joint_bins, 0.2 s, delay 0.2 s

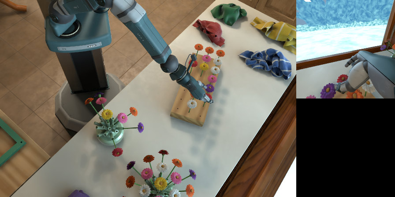R joints -50 47 89 -12 59, 501 589 170, -9 70 -71, 99 12 0, 40, tips 15 9 124, 15 84 125, 6 44 74. Torso joints 618. Base. Camera 1047 192 1177, -49 11 -87, 18 98 3

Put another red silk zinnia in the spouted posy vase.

128 135 126 123 128 82 128 128 128 128 127 128 128 128 128 128 128 128 128
